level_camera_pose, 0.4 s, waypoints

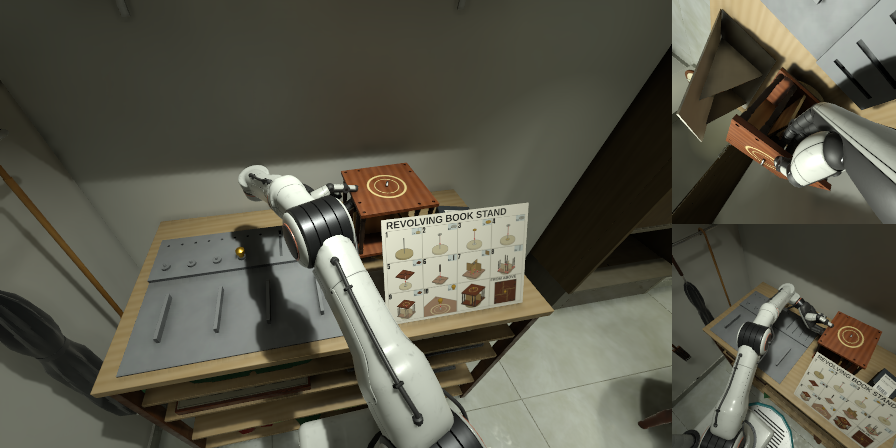R 55 520 723, 93 -26 25, 27 96 3, 7, tips 23 61 173, 33 90 177, 9 89 177, -14 61 79, -31 60 72. Base. Camera 1568, 0 67 74, 100 0 0
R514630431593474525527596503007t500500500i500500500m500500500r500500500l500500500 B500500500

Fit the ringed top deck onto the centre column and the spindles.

R514630431594474522527596502008t500498500i500501500m500501500l501500500
